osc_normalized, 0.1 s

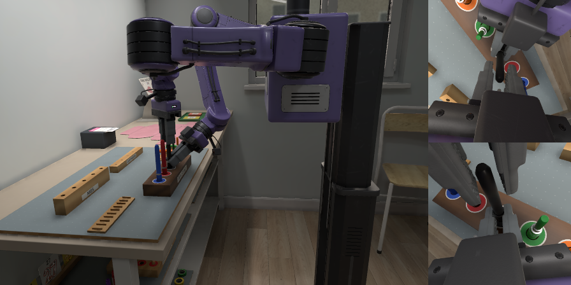R 421 0 868, 64 51 -57, 62 -79 0, 14. L 428 5 940, 0 0 -100, -73 68 0, 22. Base. Camera 158 915 1183, 13 -96 -26, -99 -13 -3

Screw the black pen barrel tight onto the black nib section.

[0.000, 0.000, 0.000, 0.000, 0.000, 0.000, 0.99, -0.002, 0.002, 0.002, 0.002, -0.001, 0.318, 0.54, 0.000, 0.000, 0.000]
